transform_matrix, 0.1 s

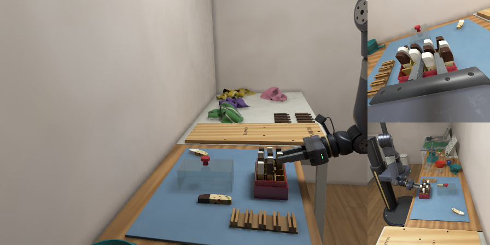R 398 -258 96, 95 10 -28, 10 -99 2, 30. Base. Camera 360 604 463, 37 -89 -27, -93 -36 -8
matrix: 0.279 0.105 0.954 0.398 0.048 -0.994 0.095 -0.258 0.959 0.019 -0.283 0.096; gripper: 0.030
base: 0.000 0.000 0.000

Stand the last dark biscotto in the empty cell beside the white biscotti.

matrix: 0.280 0.105 0.954 0.395 0.048 -0.994 0.095 -0.259 0.959 0.019 -0.283 0.100
